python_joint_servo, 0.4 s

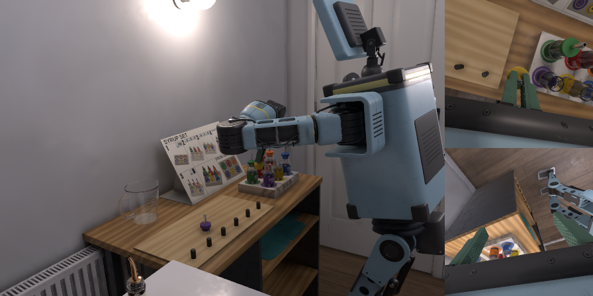R joints 145 93 -119 125 -73 93 129, 313 -394 1095, 2 25 -97, -100 8 0, 110. L joints 97 40 -82 126 69 -97 -85, 420 152 1041, 32 6 -94, 21 -98 1, 8. Torso joints 494. Base. Camera -428 1278 1470, 66 -71 -26, -74 -67 -5
right.servo_j([2.531, 1.622, -2.070, 2.183, -1.265, 1.616, 2.259])
right.gripper.move(0.110)
left.servo_j([1.691, 0.695, -1.439, 2.193, 1.199, -1.697, -1.476])
left.gripper.move(0.008)
torso.move(0.494)
base.move(0.000, 0.000, 0.000)

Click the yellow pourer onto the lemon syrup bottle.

right.servo_j([2.532, 1.623, -2.070, 2.184, -1.265, 1.616, 2.260])
left.servo_j([1.716, 0.385, -1.439, 2.009, 1.206, -1.739, -1.413])
left.gripper.move(0.000)
